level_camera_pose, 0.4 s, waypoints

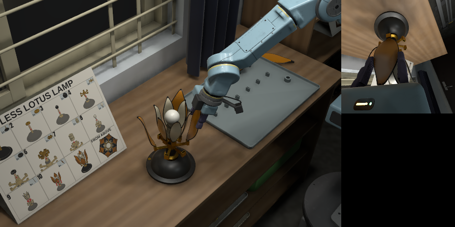R 101 940 986, -29 95 -11, 25 -4 -97, 53. Base. Camera 1139, 1 67 74, 100 -2 0
R525735497471595489525496403053 B500500500

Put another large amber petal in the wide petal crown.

R525735496471595489525496403068
